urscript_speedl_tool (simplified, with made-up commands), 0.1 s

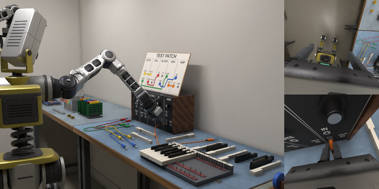R 116 436 1730, 53 77 36, 55 0 -83, 12. L -676 32 1681, 0 100 0, 92 0 39, 110. Base. Camera 495, 0 16 99, 100 0 0

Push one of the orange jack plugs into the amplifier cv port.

right: speedl(in_tool([0.028, 0.002, 0.024, 0.00, 0.00, 0.00]), a=5)
right: rq_move(255)
left: speedl(in_tool([0.000, 0.000, 0.000, 0.00, 0.00, 0.00]), a=5)
left: rq_move(0)
set_base([0.000, 0.000, 0.00])
